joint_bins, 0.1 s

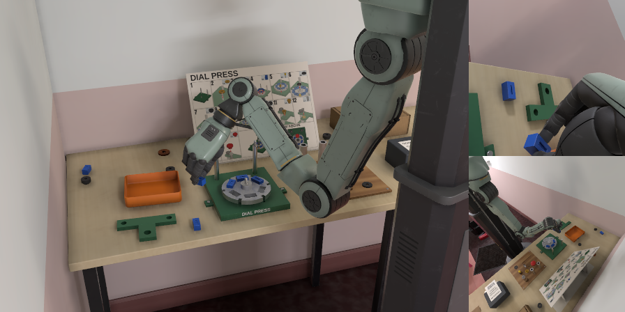R joints -12 14 116 44 -111 -87, 525 224 875, 34 15 -93, -40 92 0, 4, tips 20 39 148, 22 71 150, 8 54 76, -13 52 67. Torso joints 578. Base. Camera -571 768 1588, 76 -45 -47, -52 -85 -1

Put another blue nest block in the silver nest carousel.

127 128 127 127 129 128 0 128 128 128 128 128 128 128 128 128 128 128 128 128 128 128 128
